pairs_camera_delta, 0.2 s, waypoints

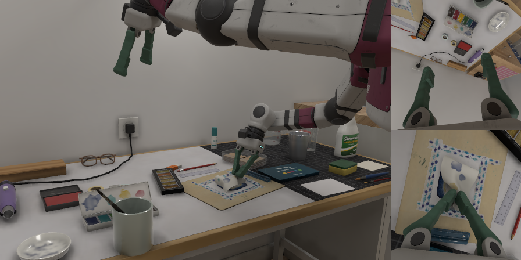R 139 140 1134, -41 91 -12, -64 -18 75, 1. L -137 -149 782, -28 83 48, -35 37 -86, 100. Camera 1169, 2 -98 -22

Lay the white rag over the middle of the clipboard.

R: position x=+0 y=-1 z=+0 grip=+39 | L: position x=+0 y=+0 z=+0
